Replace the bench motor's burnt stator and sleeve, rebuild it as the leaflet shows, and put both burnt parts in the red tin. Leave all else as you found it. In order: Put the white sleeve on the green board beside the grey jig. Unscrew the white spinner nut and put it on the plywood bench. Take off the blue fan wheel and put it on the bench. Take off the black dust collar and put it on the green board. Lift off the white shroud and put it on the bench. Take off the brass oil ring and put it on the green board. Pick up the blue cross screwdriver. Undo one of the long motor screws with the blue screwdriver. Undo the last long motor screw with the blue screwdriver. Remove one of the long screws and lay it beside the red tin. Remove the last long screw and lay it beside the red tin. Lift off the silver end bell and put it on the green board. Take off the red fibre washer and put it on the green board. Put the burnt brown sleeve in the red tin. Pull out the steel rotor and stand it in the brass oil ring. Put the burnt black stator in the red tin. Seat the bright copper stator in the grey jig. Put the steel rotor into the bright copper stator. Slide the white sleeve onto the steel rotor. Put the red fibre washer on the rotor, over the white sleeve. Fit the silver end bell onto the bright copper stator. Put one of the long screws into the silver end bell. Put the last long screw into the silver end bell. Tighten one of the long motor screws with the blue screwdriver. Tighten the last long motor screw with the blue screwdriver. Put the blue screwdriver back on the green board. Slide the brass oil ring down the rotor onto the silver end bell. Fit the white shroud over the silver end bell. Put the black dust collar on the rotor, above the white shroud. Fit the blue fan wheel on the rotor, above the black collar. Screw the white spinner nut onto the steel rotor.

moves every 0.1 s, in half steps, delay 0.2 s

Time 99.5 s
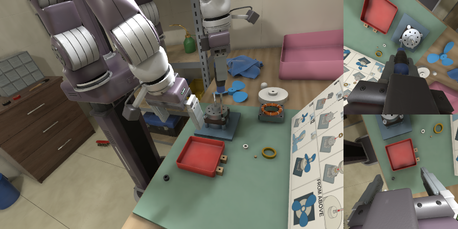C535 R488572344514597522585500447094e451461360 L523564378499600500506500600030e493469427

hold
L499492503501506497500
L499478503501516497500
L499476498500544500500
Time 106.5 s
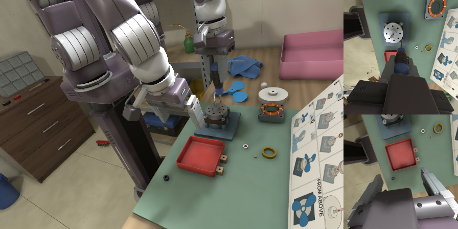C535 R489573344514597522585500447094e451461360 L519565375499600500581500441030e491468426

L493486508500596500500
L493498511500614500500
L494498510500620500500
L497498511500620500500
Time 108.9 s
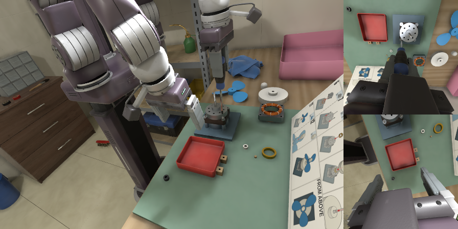C535 R489572344514597522585500447094e451461360 L522561376500600500564499577029e492467427

L499498503500500500500
hold
hold
L498506501
L498514501
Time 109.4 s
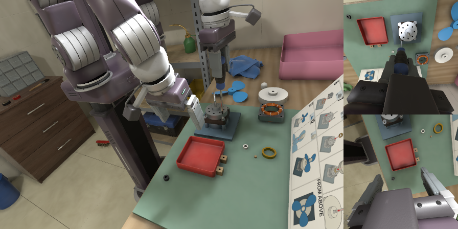C535 R489572344514597522585500447094e451461360 L522561376500600500568500573029e492467427

L498520501
L498518501499496498500
L500510504499476498500
L501504506500460500500
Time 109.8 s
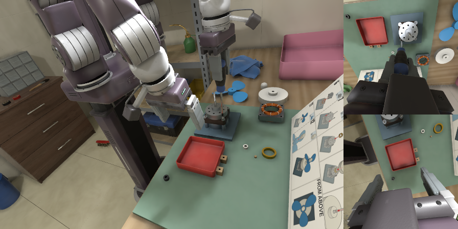C535 R489572344514597522585500447094e451461360 L522564376500600500568500573029e492469426

L501504506500468500500
hold
hold
hold
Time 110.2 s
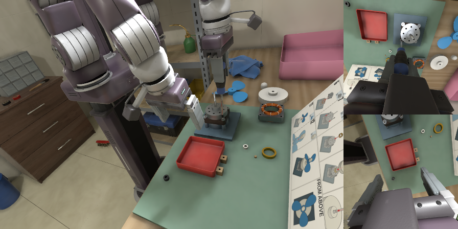C535 R488572344514597522585500447094e451461360 L522565376500600500552500585029e492469426

L499504507500452500500
L502504512500404500500
L501504513500384500500
L499504514502384499500
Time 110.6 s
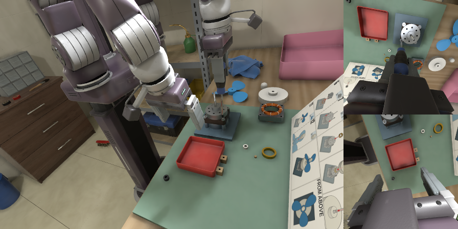C535 R488572344514597522585500447094e451461360 L522565376500600500540500591029e492469426

L496504514502382499500
L496504514502382499500
L493504513503382501500
L493504511503382501500
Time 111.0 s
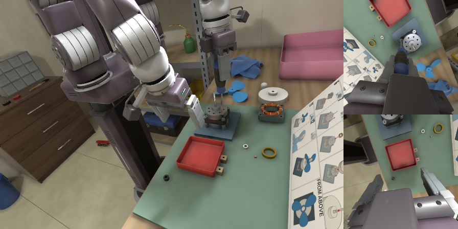C535 R488572344514597522585500447094e451461360 L522565378500600499449501586029e492468428

L490504510503382501500
L489504509503384501500
L490504506501382502500
L489504504501382502500
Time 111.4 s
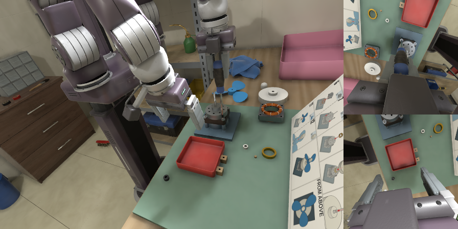C535 R488572344514597522585500447094e451461360 L521565379500600500404500529029e492467428

L489504501501382502500
L489504501501384502500
L490504499501382502500
L492504498501382502500
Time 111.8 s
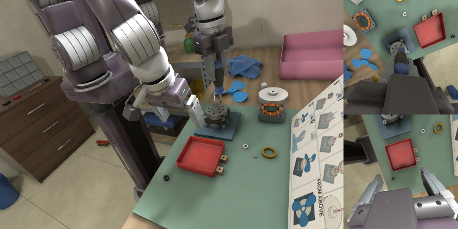C535 R488572344514597522585500447094e451461360 L519565379500600500415500447029e491467428

L495504496501384502500
L495504496500384500500
L497504495500382500500
L500504496500382500500
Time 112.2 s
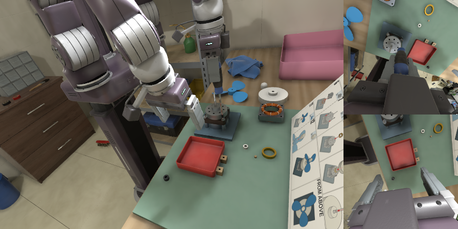C535 R488572344514597522585500447094e451461360 L518565378500600500494500400029e490467427

L504504495498382501500
L505500497498392501500
L503486501500434500500
L499472503499490498500
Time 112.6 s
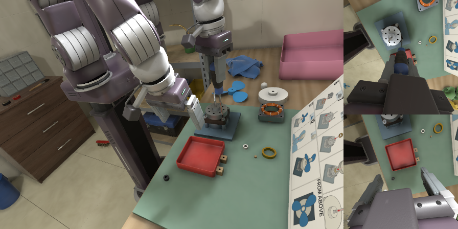C535 R489572344514597522585500447094e451461360 L519565376499600500571500429029e491468426

L496474505499552498500
L493488508500596500500
L493496513500616500500
L498498513500618500500
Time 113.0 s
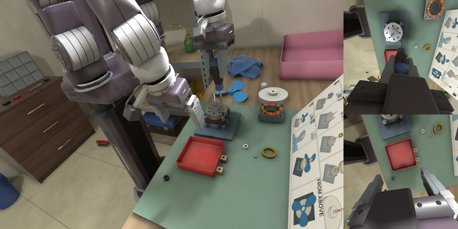C535 R488572344514597522585500447094e451461360 L519561376500600500565500424029e490466428

L500498512500620500500
L500498512501620502500
L502498512500620500500
L504498511500620500500
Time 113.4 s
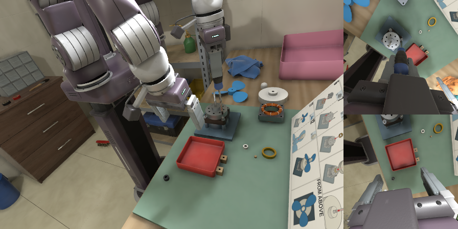C535 R489572344514597522585500447094e451461360 L518561378500600500484500401029e490465429

L505498509500620500500
L508498507500620500500
L509498504500620500500
L508498502499620498500
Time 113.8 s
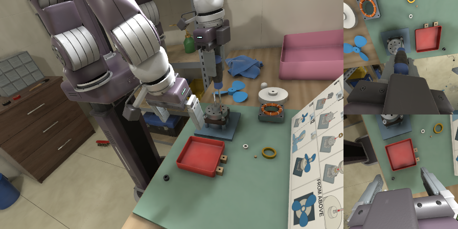C535 R489572344514597522585500447094e451461360 L519561379499600500414499450029e490465430

L508498502499620498500
L507498501500620500500
L505498497500620500500
L504498495499620498500
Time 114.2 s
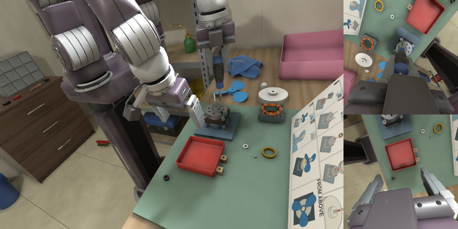C535 R489572344514597522585500447094e451461360 L521561379500600500406500534029e491466429

L503496494499620498500
L502496495500620500500
L501498493498620501500
L498498492498620501500
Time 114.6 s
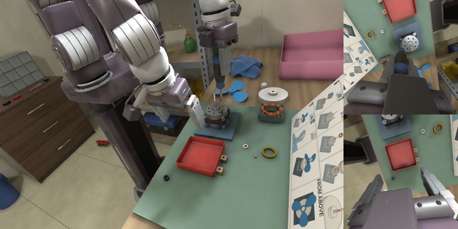C535 R489572344514597522585500447094e451461360 L522561378500600501456500590029e492466428

L496498493498620501500
L494498497500612500500
L496498500500572500500
L498498501500528500500
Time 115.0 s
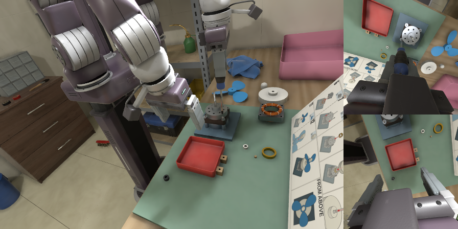C535 R489572344514597522585500447094e451461360 L522561376500600500541500591029e492467427

L499498503
hold
L499500503
L499516503
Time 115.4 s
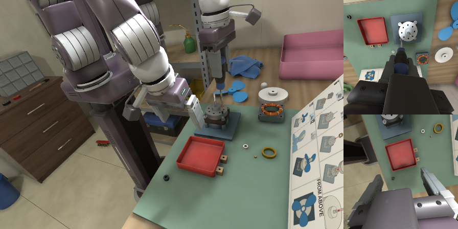C535 R489572344514597522585500447094e451461360 L522561376500600501568500573029e492467427

L497530502497496499500
L499522503497476499500
L500506504500458500500
L500504504500468500500
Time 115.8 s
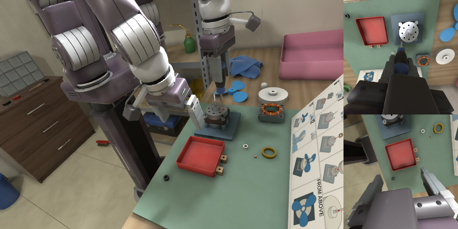C535 R489572344514597522585500447094e451461360 L522565375500600500566500575029e492469426

hold
hold
L501504506500452500500
L501504511500404500500
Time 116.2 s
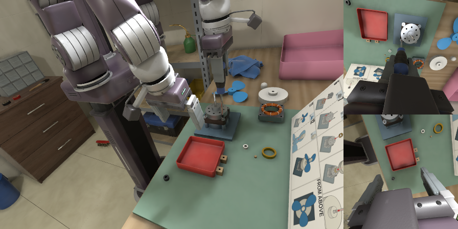C535 R489572344514597522585500447094e451461360 L522565376500600500551500586029e492469426

L501504513500384500500
L501504513500384500500
L498504513500382500500
L496504514502382499500
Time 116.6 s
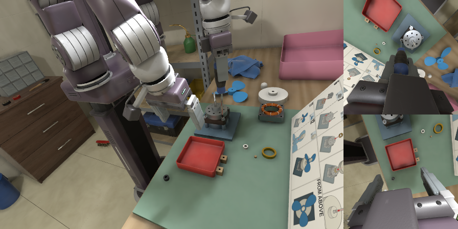C535 R489572344514597522585500447094e451461360 L523565377500600500489500599029e493468426

L493504513502382499500
L493504511502384499500
L492504509503384501500
L491504508503382501500
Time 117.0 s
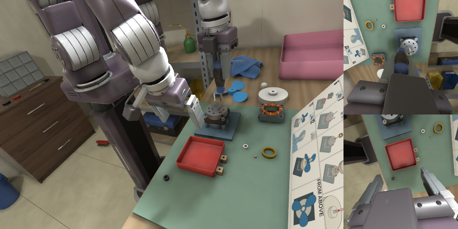C535 R488572344514597522585500447094e451461360 L522565379500600499418501557029e492467428

L490504506503382501500
L490504506501384502500
L489504504501382502500
L489504501501382502500
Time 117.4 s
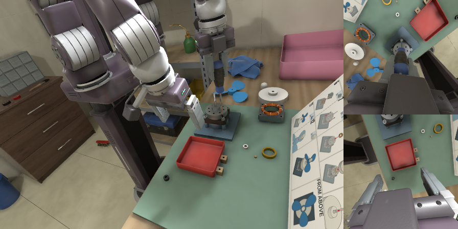C535 R488572344514597522585500447094e451461360 L520565379500600500406500467029e491466428

L490504499501382502500
L492504498501382502500
L495504496501382502500
L495504496501382502500
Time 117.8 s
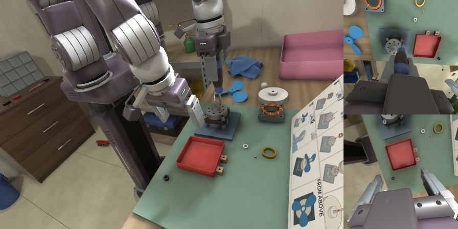C535 R488572344514597522585500447094e451461360 L518565379500600500453500411029e490466428

L497504495500384500500
L500504496500384500500
L502504496500382500500
L503502498500390500500
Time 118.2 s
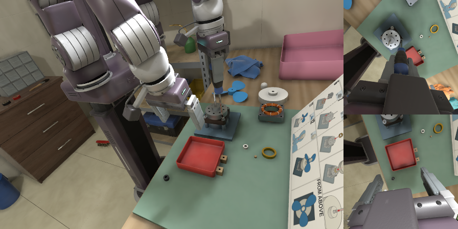C535 R489572344514597522585500447094e451461360 L518565377500600500536500407029e490467427

L503486501500436500500
L499472503500490500500
L497472506500550500500
L494486510500596500500
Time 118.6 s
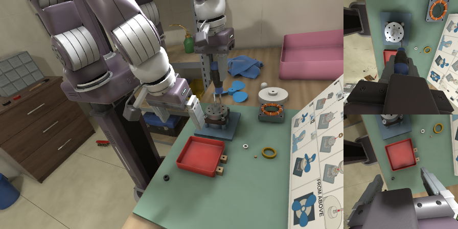C535 R489573344514597522585500447094e451461360 L519563376500600500582500442029e491468426

L495498512500616500500
L497498511500618500500
L500498512501618502500
L501498511501620502500
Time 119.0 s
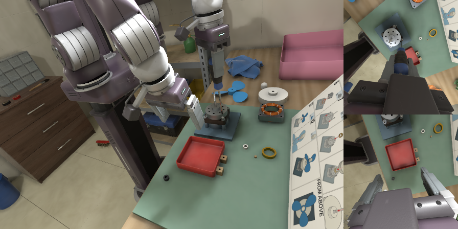C535 R488572344514597522585500447094e451461360 L518561377500600500527500404029e490466428

L502498512500620500500
L504498511500620500500
L505498509500622500500
L507498505500620500500
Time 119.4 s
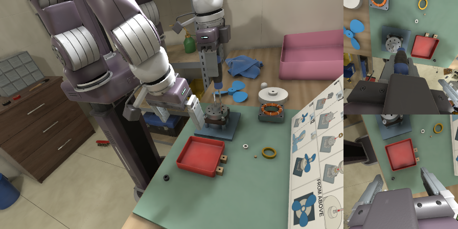C535 R489572344514597522585500447094e451461360 L519561379500600500444500417029e490465429

L509498504500618500500
L509498504500618500500
L507498501500620500500
L506498499500622500500
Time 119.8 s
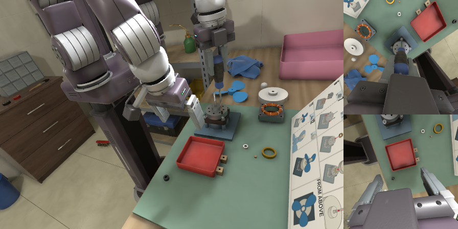C535 R489572344514597522585500447094e451461360 L520561379500600501400500490029e490465429

L505498497500620500500
L506496494498620501500
L503498494498620501500
L502498495497620499500
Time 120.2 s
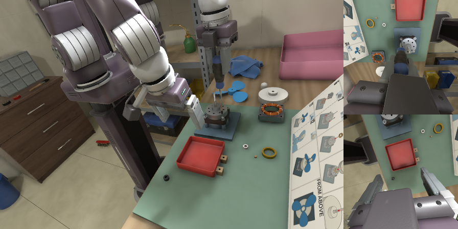C535 R489572344514597522585500447094e451461360 L522561379500600501429499571029e491466429

L499498494499620498500
L497496495499620498500
L494498494500620500500
L494498494498612501500
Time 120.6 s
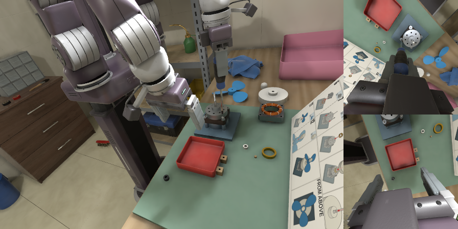C535 R489572344514597522585500447094e451461360 L522561377500600500510499600029e492466428

L496498498498570501500
L498498501500528500500
hold
hold
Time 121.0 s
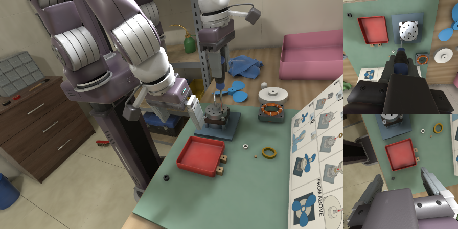C535 R489572344514597522585500447094e451461360 L522561375500600500567500574029e492467427

L498516505
L498530505500496500500
L500524504500476500500
L501508506500458500500
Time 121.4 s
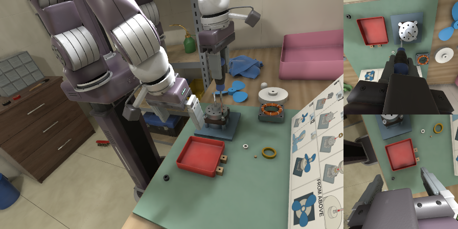C535 R488572344514597522585500447094e451461360 L522563376500600500568500574029e492467426

L501504506500468500500
hold
L500504504500498500500
hold
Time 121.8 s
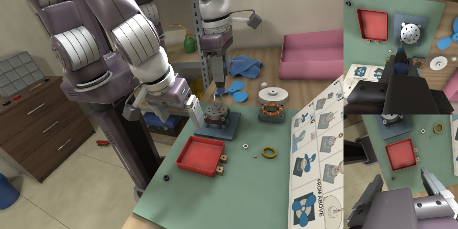C535 R488572344514597522585500447094e451461360 L522565376500600500552500586029e492468426

hold
L499504507501454497500
L501504511501410497500
L501504511500390500500
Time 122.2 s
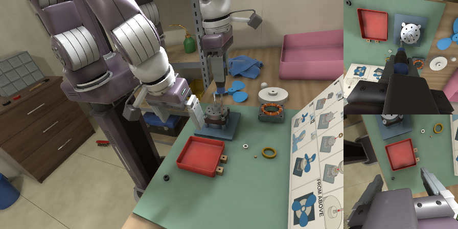C535 R488573344514597522585500447094e451461360 L522565376500600500541500591029e493468426

L500504512500388500500
L498504513502388499500
L497504511502390499500
L495504512502388499500
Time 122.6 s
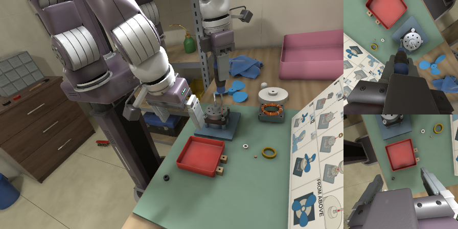C535 R489572344514597522585500447094e451461360 L522565378500600499463501593029e492468427

L494504510502388499500
L492504509502390499500
L491504508501388502500
L491504508501388502500
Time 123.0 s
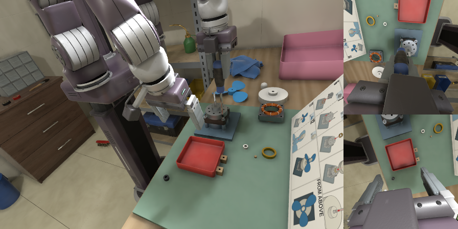C535 R488572344514597522585500447094e451461360 L521565379501600500412501547029e492467428

L490504506501388502500
L490504503501388502500
L489504501501388502500
L491504500501388502500
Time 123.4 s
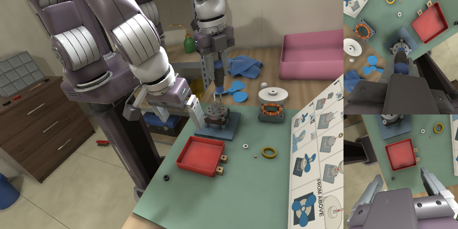C535 R489572344514597522585500447094e451461360 L520565379501600500405501469029e491466428

L492504498501390502500
L494504497501388502500
L494504497500396500500
L496504500500432500500
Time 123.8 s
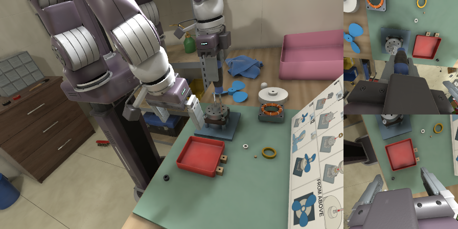C535 R489572344514597522585500447094e451461360 L518565378500600501466501406029e490467427

L497504502498474501500
hold
L498504504
L498502504
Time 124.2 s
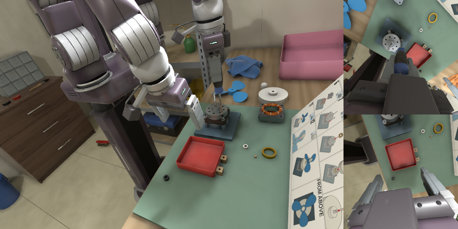C535 R489572344514597522585500447094e451461360 L518565378500600500495500400029e490467427

L498488504
L498472505500506500500
L507472517500538500500
L514482529500572500500
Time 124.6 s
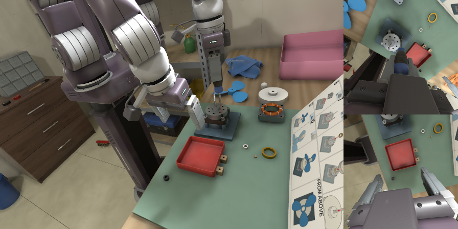C535 R489573344514597522585500447094e451461360 L518563378500600500495500400029e490466428

L520490535500590500500
L522490536500594500500
L522492536502596499500
L521492534502596499500
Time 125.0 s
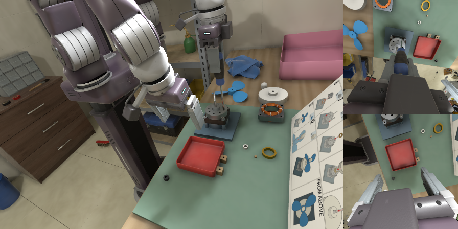C535 R489572344514597522585500447094e451461360 L522560384500600499439499421029e491463433

L519492530502594499500
L518494529500596500500
L515496526500596500500
L508496523500594500500
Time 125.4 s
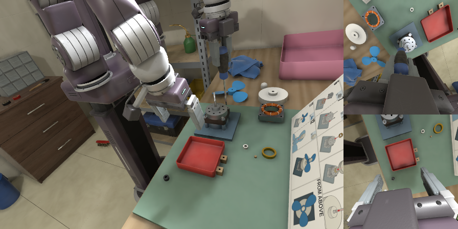C535 R489572344514597522585500447094e451461360 L527558390500600500402500479029e492461436

L505496520502598499500
L499496519500602500500
L491498517500608500500
L485498513499612498500
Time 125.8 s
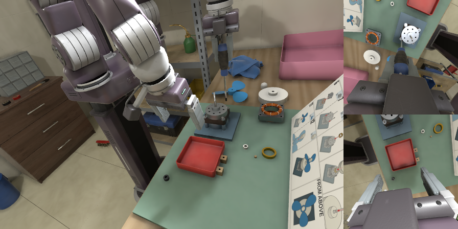C535 R489572344514597522585500447094e451461360 L528558394500600500413500549029e492460438

L478500510499614498500
L471502510500612500500
L465504508501612502500
L462504506500614500500
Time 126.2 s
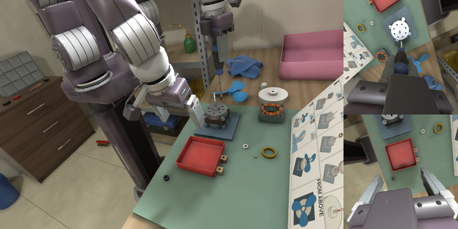C535 R489572344514597522585500447094e451461360 L524559396501600500476500597029e490459440

L457504506500616500500e480496509
L460504507498606501500e481498511
L474502508499568503500e490498506
L491498505e498498501
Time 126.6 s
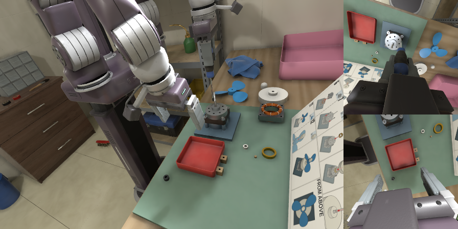C535 R489573344514597522585500447094e451461360 L517560397501600500547500588029e487458441

Le502500499
L498498501500500500500
L498500501
L499512503
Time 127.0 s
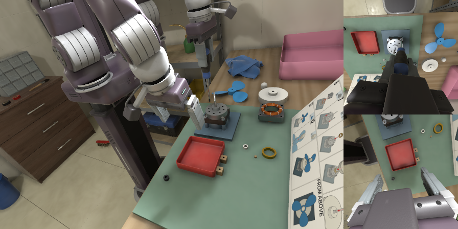C535 R489573344514597522585500447094e451462361 L515560397500600500564500577029e485458442

L502526503
L504528502
L501522502500494500500
L500510504499462498500
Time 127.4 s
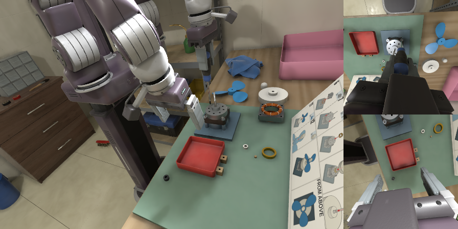C535 R488572344514597522585500447094e451462361 L515564397500600500564500577029e486459440

L502504508499426498500
L501504511499408498500
L501504511500410500500
L501504506502440499500
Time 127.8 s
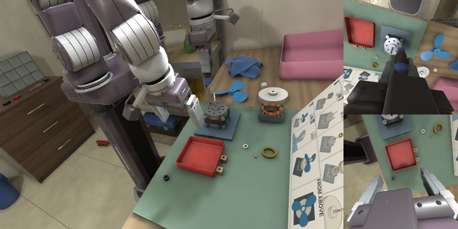C535 R488572344514597522585500447094e451462361 L516565398500600500533500594029e487460440

hold
hold
hold
L498504508499454498500
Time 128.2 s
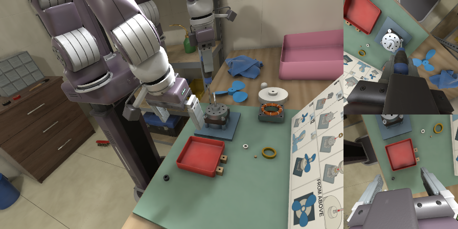C535 R488573344514597522585500447094e451462361 L516565398500600500499500600029e487460440

L498504513499406498500
L498504513500386500500
L497504511503386501500
L494504510503384501500
